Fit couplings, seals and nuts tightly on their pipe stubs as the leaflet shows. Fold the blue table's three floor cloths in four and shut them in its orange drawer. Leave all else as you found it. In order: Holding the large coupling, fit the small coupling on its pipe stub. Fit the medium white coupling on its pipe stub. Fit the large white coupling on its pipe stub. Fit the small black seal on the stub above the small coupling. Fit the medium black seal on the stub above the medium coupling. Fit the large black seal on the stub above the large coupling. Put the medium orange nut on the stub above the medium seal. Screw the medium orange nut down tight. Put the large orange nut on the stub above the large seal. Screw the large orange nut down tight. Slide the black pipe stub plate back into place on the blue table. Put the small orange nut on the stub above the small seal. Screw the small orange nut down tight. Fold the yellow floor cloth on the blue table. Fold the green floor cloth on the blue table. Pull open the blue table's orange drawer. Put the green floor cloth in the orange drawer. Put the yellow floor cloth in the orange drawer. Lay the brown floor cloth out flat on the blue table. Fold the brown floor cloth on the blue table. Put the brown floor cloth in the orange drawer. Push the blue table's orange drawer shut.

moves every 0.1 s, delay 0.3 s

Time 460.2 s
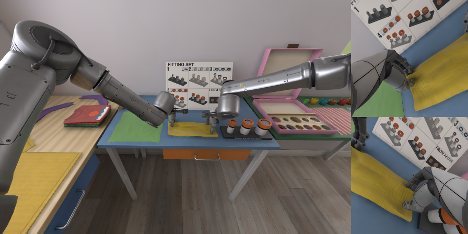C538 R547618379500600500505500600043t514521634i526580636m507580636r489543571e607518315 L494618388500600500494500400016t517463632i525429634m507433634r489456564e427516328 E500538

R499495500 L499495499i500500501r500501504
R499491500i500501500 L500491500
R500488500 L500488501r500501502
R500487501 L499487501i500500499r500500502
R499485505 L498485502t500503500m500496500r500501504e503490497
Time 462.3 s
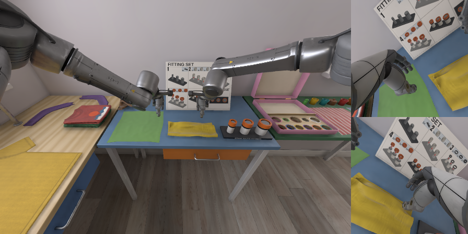C538 R531600391500600500504500600044t514521634i526580636m507581636r489543572e596512318 L476600393501600500497500400044t514479634i525419635m507419635r489456571e416504319 E500538

R451502499 L451502496e461515485
R453505498500499500500 L453505496
R455508497 L456508496
R458511496 L459510495
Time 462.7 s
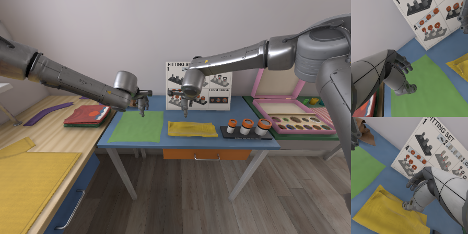C538 R509600391500600500501500600044t514521634i526580636m507581636r489543572e580513324 L455600392501600500499500400044t514479634i525419635m507419635r489456571e398506313 E500538

R459513496 L459512495
R459513496 L459514495e475520487
R461514496 L461514496
R472515496 L472515496
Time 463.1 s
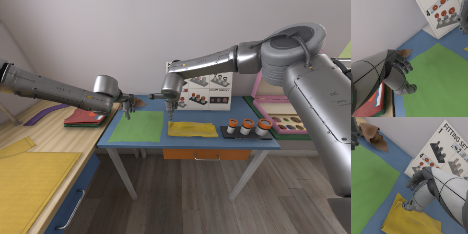C538 R491604390501600499500501600044t514521634i526580636m507581636r489543572e564517328 L437604390501600500499500400044t514479634i525419635m507419635r489456571e384511305 E500538

R484516497 L485516497
R495518499 L495518499
R500518500 L499518500
R501514499 L500513499
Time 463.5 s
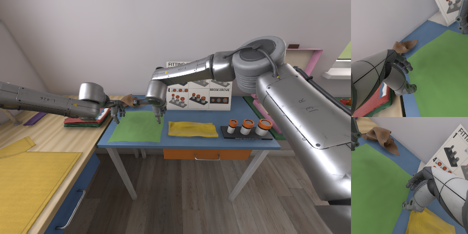C538 R477610389501600499500501600044t514521634i526580636m507581636r489543572e551523330 L423611389501600500499500400044t514479634i525419635m507419635r489456571e375518299 E500538

R500508498 L501508498
R501505498 L501505498
R501504499 L501504499
hold
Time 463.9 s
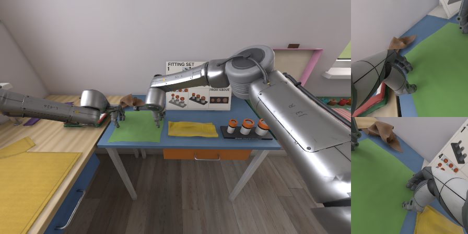C538 R476617389501600500500500600044t514521634i526580636m507581636r489543572e547527331 L422617389501600500499500400044t514479634i525419635m507419635r489456571e374523300 E500538

R501502499
hold
Ri500501500
Rt500502500i500499500m500498500 Lt500498500i500501500m500501500
Rt500505499i500497499m500497499r500500499 L501502499t500497500
Rt501507499i499496499r500500497 Lt500493499i500502500m500502500r500500498
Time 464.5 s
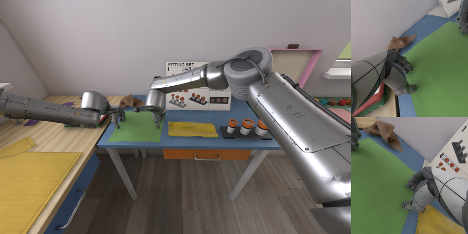C538 R475618390500600500500500600044t514520634i526580636m507581635r489543572e547528332 L422618389501600500499500400044t514479634i525419635m507419635r489456571e373524301 E500538

Rm500498499 Lt500494499r500500497
Ri500498500r500500497 Lt500495500i500502500m500502500r500500497
Rt500503500i500498500m500499500r500500497 Lt500497500i500502500m500502500r500500497
Rt500503500m500499500r500500497 Li500502500r500500497
Rt500503500i500498500m500498500r500501497 Lt500497500i500502500m500502500r500500497
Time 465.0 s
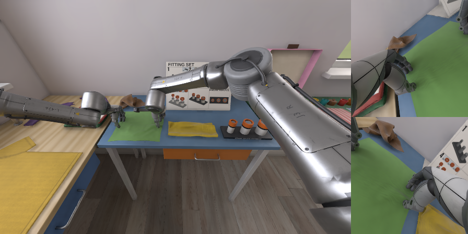C538 R475618390500600500500500600036t514525634i525577635m507578634r489543569e547529332 L422618389501600501499501400037t515474633i525421635m507421635r489456569e373524301 E500538

Ri500498500 Lt500497500i500502500r500499498
Rt500503499i500498500m500498500 Lt500497500i500502500m500502500
Ri500498500r500501499 Li500503500m500502500r500499499
Rt500503500i500498500 Lt500497500m500502500
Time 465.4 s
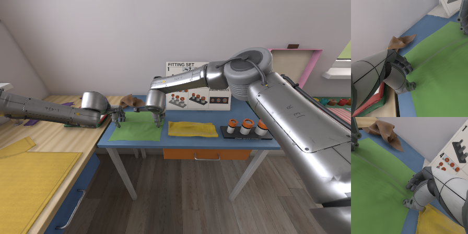C538 R475618390500600500500500600032t515527634i525575635m507576634r489544565e547529332 L422618389501600501499501400033t515472634i525423635m507423635r489456565e373524301 E500538

Rt500501500m500499500 Li500503500m500502500
Rt500501500i500498500 Lt500497499m500502500
Rt500502500i500498500m500498500 Lt500497499i500502500m500502500
Rt500502500 Li500502500m500502500
Rt500502500i500498500
Ri500498500m500499500 Li500502500
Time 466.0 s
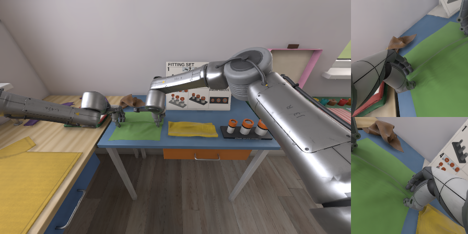C538 R475618390500600500500500600027t515530633i525573635m507574634r489545564e547528332 L422618389501600500499500400026t515469634i525426635m507426634r489455564e373524301 E500538

Ri500498500 Lm500501500
Rt500502500i500498500m500499500 Lt500499500
Rt500502500m500499500
Rt500502500i500498500m500499500
Rm500498500 Li500502500m500501500
Rt500501500i500498500 Lt499499500
Rt500502500
Rt500502500i500498500m500499500 Lt500499500m500501500
Rt500502500
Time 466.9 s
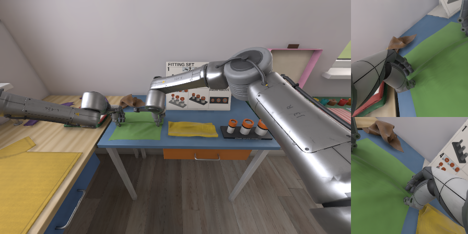C538 R475618390500600500500500600020t516534633i526569635m507570634r489545564e547528331 L422618389501600501499501400021t516466633i525429635m507429634r489455564e373525301 E500538

Ri500498500m500499500 Lt500499500i500501500
Rt500503499i499497500m500498500 Lt500497500i500502500m500502500
Rt500507498i499495499m500496499r500501499 Lt500494498i500504499m500503499r500499499
Rt500507498m500496499r500501498 Lt500493498i500505499m500504499r500499498
Rt500505499i500497499m500497499r500501498 Lt500495498r500499498
Rt499503500i500498500m500498500r500501498 Lt499497500r500499498
Rt499502500 Lt499498500m500501500
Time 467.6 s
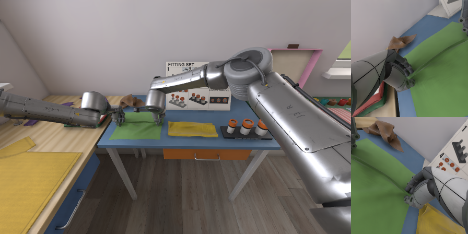C538 R475618390500600500500500600011t517539632i525565635m507567634r489545563e547528331 L422618389501600501499501400015t517462633i525431635m507431634r489455563e373525301 E500538

Rt499502499i500498500m500498500 Lt499498500i499501500m500501500
Rt499503499i500497500m500497500 Lt499498500i499502500m500502500
Rt499502500 Lt499498500
Rt499502500 Lt499498500i500502500m500502500
Rt500504499i500498499m500498499 Lt499498500i500502500m500502500r500500499
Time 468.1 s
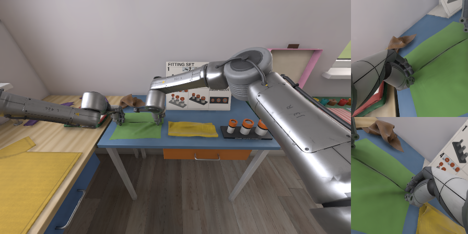C538 R475618390500600500500500600002t518544632i525562634m507563633r489547561e547528331 L422619389501600501499501400006t518457631i525435634m507434633r489453561e373525301 E500538

R502501499t500504499i500497499 Lt499497500i500503500m500503500
Rt500504499 Lt499497499
Rt500504499 Lt500496499i500503500m500503499
R501501499t500504499m499497500 Lt500496499i500503499m500504499
Rt500504499 Lt500496499
Rt500504498 Lt500496499i500503499
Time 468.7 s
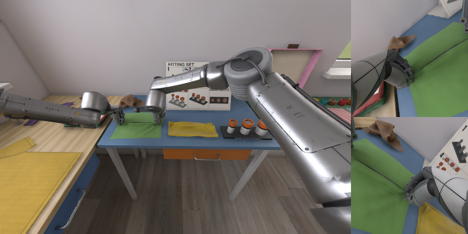C538 R476618390500600500500500600000t518545632i526560634m507561634r489547561e547529331 L422618389501600500499501400002t518455632i525437634m507437634r489453560e373524301 E500538

Rt500505499i499497500m500497499 Lt500496499
Rt500505499 Lt500496499
Rt500505498i499497499 Lt500496499
Rt500506498i499496499m500496499 Lt500495499m500504499
Rt500506498 Lt500495499
Rt500506498 Lt500495498i499504499
Rt500507498 Lt500495498
Rt500507498 Lt500495498m499504498
R502501499t500507498 L500501499t500495498
R502498499t500507498i500495499 L500498499t500495498
R501495499t500507497 L500496499t500495498m500504499
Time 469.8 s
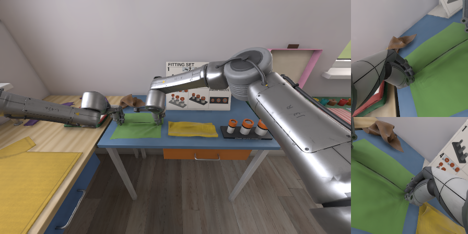C538 R475618390500600500500500600000t518544633i525559635m507560635r489547561e547529332 L422618389501600500499500400000t518455633i525439634m507438634r489453560e373524301 E500538

R501493499t500507497i499495498m500496498e498496499 L501493499t500495498
R501491498t500508498 L501491499t500495498
R501491498t500508498 L501491499t500494498
R501492499t500508498 L501492499t500494498
R501492499t500508497 L501492499t500494498
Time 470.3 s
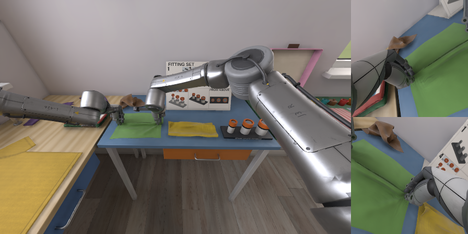C538 R476617389500600500500500600000t518544633i526558635m507559635r489547561e547527331 L422617389501600500499500400000t518455632i525439634m506440634r489453560e374523300 E500538

R501492499t500508497 L501491499t500494498
R501492499t500508497 L501491499t500494498
R501493499t500507497 L501492499t500494498
R501495499t500507497 Lt500494498
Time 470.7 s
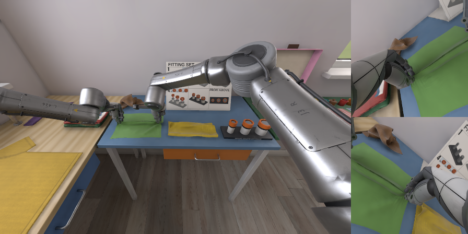C538 R476614389500600500500500600000t518545633i525559635m507559635r489547561e547525330 L422614389501600500499500400000t518455632i525439634m506440634r489453560e374522300 E500538

Rt500508497 L500498499t500494498
Rt500508497 Lt500494498e505498504
Rt500508498 Lt500494498
Rt500508498 Lt500494498
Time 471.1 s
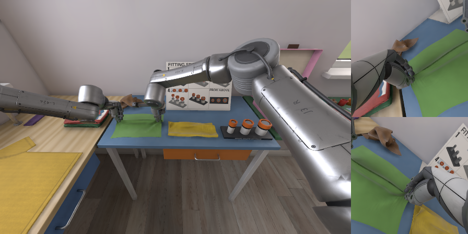C538 R476612389501600500500500600000t518544633i525559635m507559634r489547561e548524330 L422612389501600500499500400000t518455632i525439634m506440634r489453560e373520299 E500538

Rt500508497 Lt500494498
Rt500508497 Lt500494498
Rt500507497 Lt500494498
R502499499t500508497 L502499499t500494498
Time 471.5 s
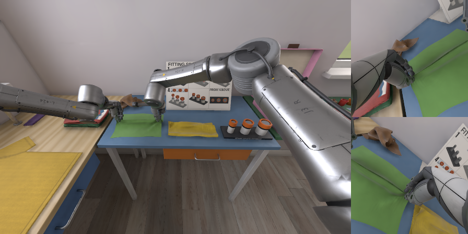C538 R476611389501600500500500600000t518545633i525559635m507559634r489547561e548524330 L422611389501600500499500400000t518455633i525439634m506440634r489453560e374519299 E500538

Rt500508497 Lt500494498
Rt500508497 Lt500494498
Rt500508497 Lt500494498
Rt500508497 Lt500494498
Rt500508497 Lt500494498
R501493501504500500500t500508497 L501492501504499501500t500494498
R501484503509500500500t500508497 L501483503509499501500t500494498
R501477505513500500500t500508497 L500478505512500500500t500494498
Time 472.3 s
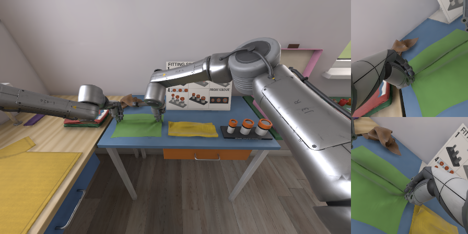C538 R476611389501600500500500600000t518545633i525559635m507559634r489547561e548523330 L422612389501600500499500400000t518455633i525439634m506440634r489453560e374519299 E500538

R501476505514500500500t500508497 L501477506513501500500t500494498
R501477506513500500500t500508497 L500478506514500500500t500494498
R501478506513500500500t500508497 L501478506514500500500t500494498
R501479505512500500500t500508497 L501479506512500499500t500494498
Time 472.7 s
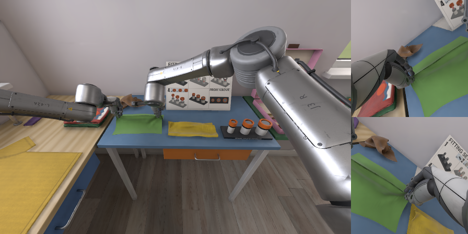C538 R476605392500599513500487599000t518545633i525559635m507559634r489547561e547518329 L422605391500599513500513401000t518455633i525439634m506440634r489453560e371520297 E500538

R501480504511500500500t500508497 L501480505511500500500t500494498
R501482504510500500500t500507497 L501481505510500500500t500494498
R501483504510500500500t500507497 L501483504510500500500t500494498i500504499e497504498
R501483504509500499500t500508497 L501483505509500500500t500494498
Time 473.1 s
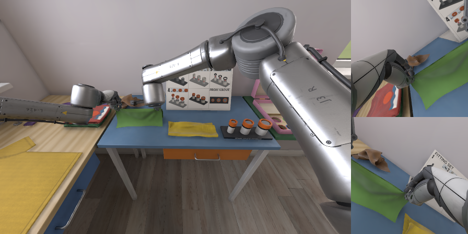C538 R476596395500595531500469595000t518545633i525559635m507559634r489547561e546511326 L422596395500595530500530405000t518455633i525439634m506440634r489453560e367524293 E500538

R501483504509500499500t500508498 L501483504509500500500t500494498
R501488502507500500500t500508498 L500488503507500500500t500494498i499504499m500503499
Rt500508498 Lt500494498
Rt500507497 L501498500t500494498
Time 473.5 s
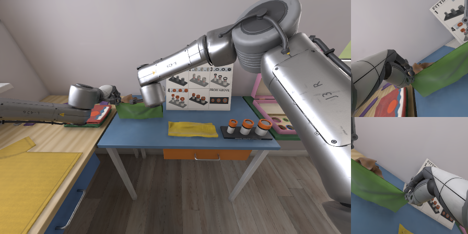C538 R476589398500590543500457590000t518544633i525559635m507559634r489547561e544507324 L422589398500590543500543410000t518454633i526439635m506440634r489453560e365525291 E500538

Rt500507497i499494498 Lt500493498i499504499
Rt500507497 Lt500493498
Rt500508497 Lt500493498m500504499
Rt500508497 Lt500493497i499505498m500504498
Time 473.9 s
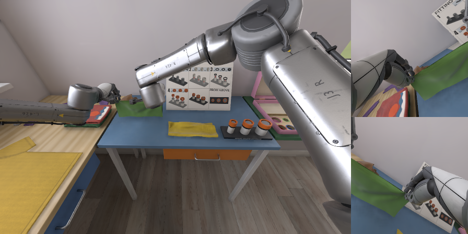C538 R476587399500588547500453588000t518545633i525559635m507559635r489547561e543506323 L422587399500588547500547412000t518455633i525439635m507440635r489453560e365527290 E500538

Rt500508497 Lt500493497
Rt500508497 Lt500493497m500504498
Rt500508497 Lt500492497
Rt500508497 Lt500492498
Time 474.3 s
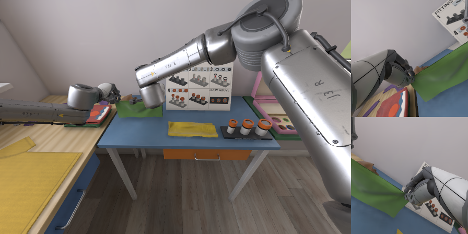C538 R476587399500588547500453588000t518544633i526559635m507559634r489547561e543506323 L422587399500588547500547412000t518455633i525439635m507440635r489453560e365527290 E500538

Rt500508497 Lt500492498
Rt500508497 Lt500492497
Rt500508497 Lt500493497
Rt500508497 Lt500493497
R501500498t500508497 L501500498t500492497
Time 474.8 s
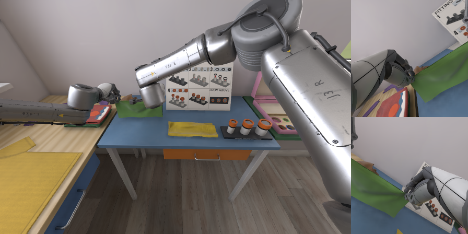C538 R476587399500588547500453588000t518544633i526559635m507559634r489547561e543506323 L422587399500588547500547412000t518454633i525439635m507440635r489453560e365527290 E500538

R501505496503500500500t500508497 L501505496503500500500t500492497
R501510494505500500500t500508497 L501510494505500500500t500492497
R501514493506500500500t500508497 L500513494507500500500t500492497
R501513493507500500500t500508497 L500513494507500500500t500492497
R501512492506500500500t500508497 L501512492506500500500t500492497
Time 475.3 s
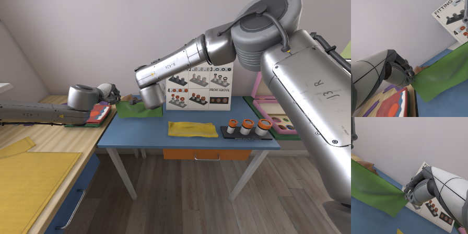C538 R476588398500587548500452587000t518544633i526559635m507559634r489547561e542506323 L422588399500588548500548412000t518455633i525439635m507440635r489453560e364528290 E500538

R501510490504500500500t500508497 L501510490504501500500t500492497
R501508488t500508497 L501508488t500492497
R501507486t500508497 L501507486t500492497
R501506486t500508497 L501506485t500492497
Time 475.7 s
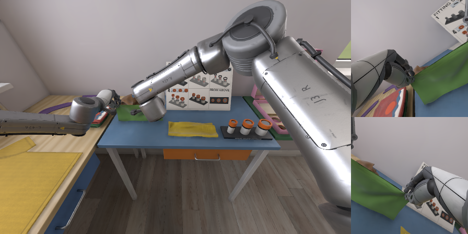C538 R476593396500583556500444583000t518544633i526559635m507559634r489547561e539509324 L422593396500583556500556417000t518455633i525439635m507440635r489453560e362535289 E500538

R501507486t500508497 L501507486t500492497e498502497
R501510485t500508497 L501510485t500492497e499503498
R501513483t500508497 L501512484t500492497
R501514483t500508497 L500514484t500492497
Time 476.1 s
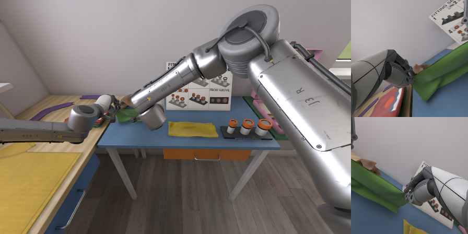C538 R476597391500582557500443582000t518544633i526559635m507559634r489547561e538511324 L422597391500582557500557418000t518455633i525439635m507440635r489453560e360537287 E500538

R501514484t500508497e489508501 L501514484t500492497
R501515484t500508497 L501515484t500492497
R501515483t500508497 L501515483t500492497
R501515483t500508497 L501515483t500492497
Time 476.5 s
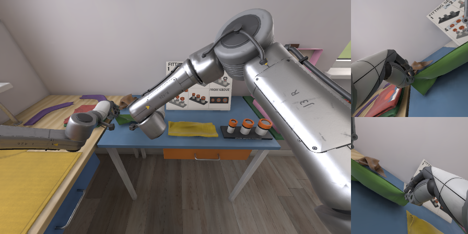C538 R476601385500582557500443582000t518544633i526559635m507559634r489547561e536512324 L422602385500582557500557418000t518455633i525439635m507440635r489453560e359538285 E500538

R501515484t500508497 L501514484t500492497
R501515484t500508497 L501514484t500492497
R501514484t500508497 L501514484t500492497
R501514484t500508497 L501514484t500492497e500506500
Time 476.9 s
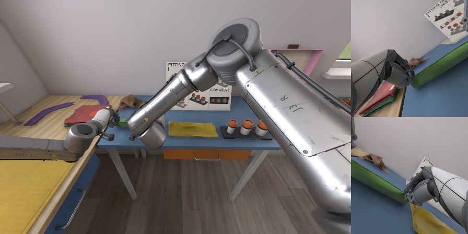C538 R476608378500582557500443582000t518544633i526559635m507559634r489547561e532516325 L422609378500582557500557418000t518455633i525439635m507440635r489453560e357542284 E500538

R501514485t500508497 L501513485t500492497
R501508491t500508497 L501508491t500492497
Rt500508497 Lt500492497
Rt500508497 Lt500492497
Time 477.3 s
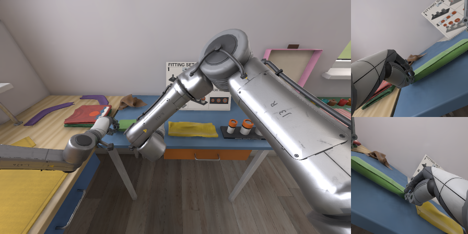C538 R476615372500582557500443582000t518544633i526559635m507559634r489547561e529520325 L422615372500582557500557418000t518455633i525439635m507440635r489453560e357545282 E500538

R501499499t500508497 Lt500492497
Rt500508497 Lt500492497
Rt500508497 Lt500492497
Rt500506499i499496499r500499501 Lt500494498i499504499r500501501
R501498501t500502500i499498500m500499500r500498504 L501497501t500499500i500502500m500501500r500502505
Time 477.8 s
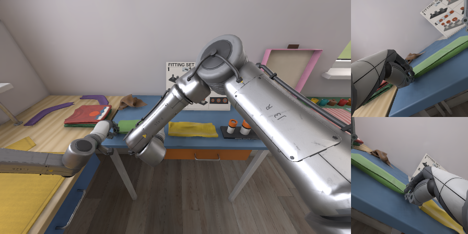C538 R476617370500582557500443582000t518544633i526559635m507559634r489547561e528522325 L422617370500582557500557418000t518455633i525439635m507440635r489453560e356546282 E500538

R501497502t499494501i500504500m500504501r500497507 Lt499507501i500497500m500496500r500502508
R501497502t499493501i500505500r500499506 L501497502t499508501r500500508
R501497501t499494501m500504501r500499506 L501497502t499508501i500496500m500496500r500501506
R501497501m500502500r500499504 L501497502m500498501r500501504
R501497502t499497500i500502500m500503500 L501497501t499504500i500496500m500496500
R501497502t499494500i500505500m500506500r500500501 L500497501t499506500i500494500m500494500
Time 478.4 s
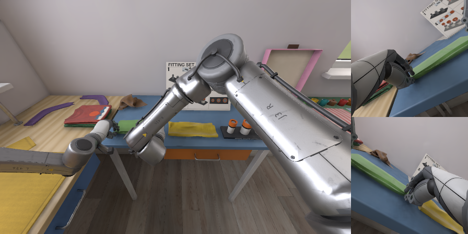C538 R476617371500582557500443582006t517540634i525562635m507562635r489544567e528521325 L422617371500582557500557418006t517460634i525438635m507437635r489455568e356546282 E500538

R501496498t499493500i500507500m500507500 L500495498t499506500i500494500m500494500
R500494492 L501493492
R500492488501500500500 L501492488
R501491487 L501491487m500499500
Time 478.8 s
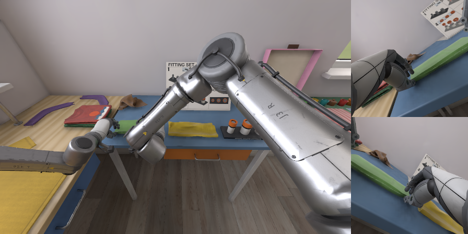C538 R476616372500582557500443582015t516535634i525566635m507566635r489543571e529521325 L422616372501582557500557418018t516466634i525433635m507432635r489456572e357546283 E500538

R501488487 L500488488
R501483488 L501484488
R501479487 L501479487
R501477487 L501476486
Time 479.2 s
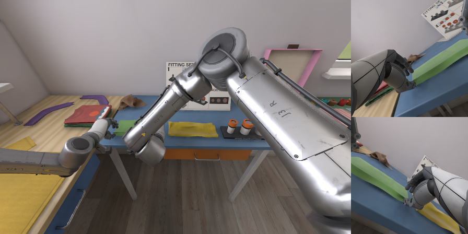C538 R476613368500582558500442582025t515530634i525571636m507571635r489543571e528518325 L422613368500582557500557418025t515470634i525429635m507429635r489456572e355544280 E500538

R500476487 L501475487
R500476487 L501475488e497484487
R501481491 L501481491
R501490495 L501490495
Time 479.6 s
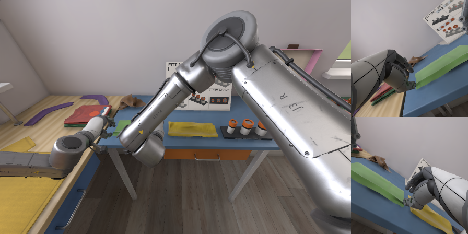C538 R476605363500582558500442582025t515530634i525571636m507571635r489543571e529512322 L422606363500582557500557418026t515470634i525429635m507428635r489456572e353540274 E500538

hold
hold
R504499500i500499500m500499500
R522495503499495500500t500497500i500502500m500502500
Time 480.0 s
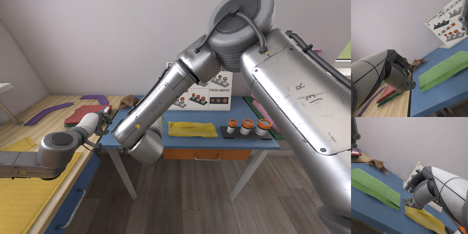C538 R476598360500582558500442582025t515530634i525571636m507571635r489543571e530506320 L422598360500582557500557418026t515470634i525429635m507428635r489456572e352535270 E500538

R542492506498490500500
R554490508498488500500
R555490507498488500500m500501500
R553490507498488500500
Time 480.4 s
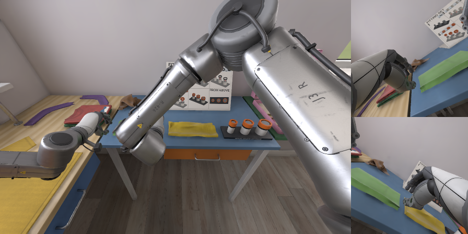C538 R479598360499582557497443582026t515529634i525571636m507571635r489543571e534504320 L422598360501582557500557418026t515470634i525429635m507428635r489456572e353535270 E500538

R551491505498488500500
R541495502498490500500
R529498499499493500500
R518502496499494500500e553521499
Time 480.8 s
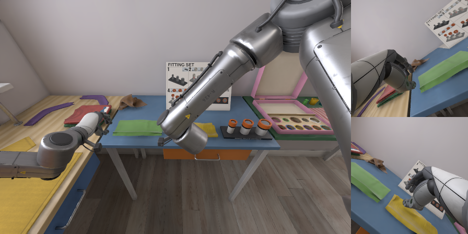C538 R500594363489584554483445582030t515527634i525573636m507574635r489543571e560495319 L422598360501582557500557418026t515470634i525429635m507428635r489456572e352535270 E500538

R518501496500495500500e589555499
R523499499501495501500e600570491
R530500498501494502500e594576478
R532501494502492502500e583571466
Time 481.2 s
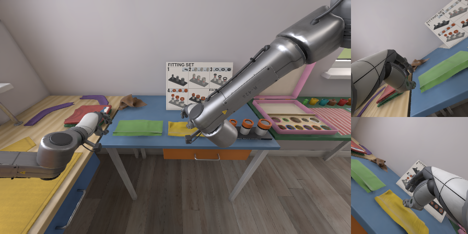C538 R513593363483585550472447580030t515527634i525573636m507574635r489543571e582496316 L422598360501582557500557418026t515470634i525429635m507428635r489456572e352535270 E500538

R534503492502491501500e570559457
R538506489502489502500e561547447
R543509486502487502500e557536437
R539511484503490504500e546539440
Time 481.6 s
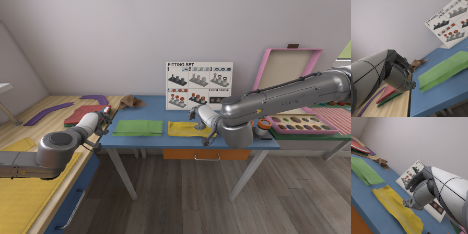C538 R523594362479584550466446577030t515527634i525573636m507574635r489543571e619524308 L422598359500582557500557418026t515470634i525429635m507428635r489456572e351535270 E500538

R527511484503496506500e531549453
R517513485503500507500e522558460 Le501502502
R511513486503503508500e515568462
R508513486504505509500e507575462
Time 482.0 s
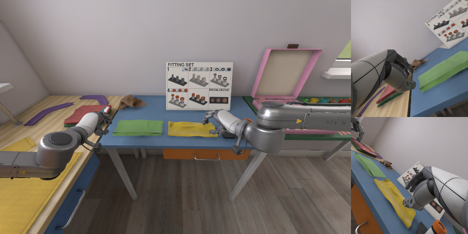C538 R538597357470582548456443569030t515527634i525573636m507574635r489543571e642540285 L422598360501582557500557418026t515470634i525429635m507428635r489456572e351535270 E500538

R507513485504507509500e501580459
R506515483504508510500e491591450
R506519480504509512500e476605435
R507523478505511514500e459609421
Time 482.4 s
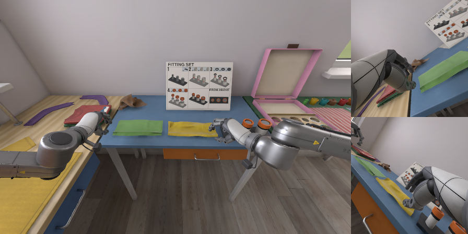C538 R543602351463577553463436568030t515527634i525573636m507574635r489543571e649565268 L422598360501582557500557418026t515470634i525429635m507428635r489456572e352535270 E500538

R507525477506512514500e443599416
R506527480505511512500e438577423
R503529485503508509500e446552440
R499531491502505506500e458532459
